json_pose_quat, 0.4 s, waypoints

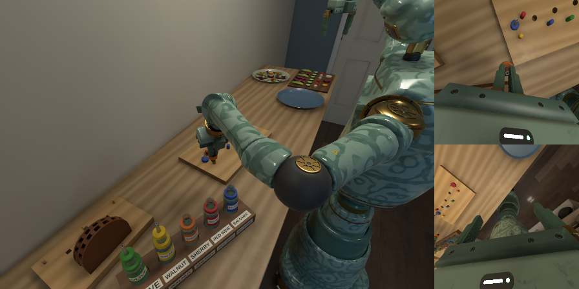R 310 -302 461, 0 0 -100, -56 -83 0, 110. L 476 366 188, 27 -18 -95, -56 -83 0, 9. Base. Camera 131 814 653, 47 -64 -61, -82 -58 -2
{"right": {"position": [0.310, -0.302, 0.461], "rotation": [0.002, -0.956, 0.293, 0.000], "gripper": 0.110}, "left": {"position": [0.476, 0.366, 0.188], "rotation": [0.046, 0.944, -0.288, 0.156], "gripper": 0.009}, "base": [0.000, 0.000, 0.000]}

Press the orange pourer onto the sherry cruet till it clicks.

{"left": {"position": [0.445, 0.460, 0.207], "rotation": [0.043, 0.944, -0.288, 0.153], "gripper": 0.000}}
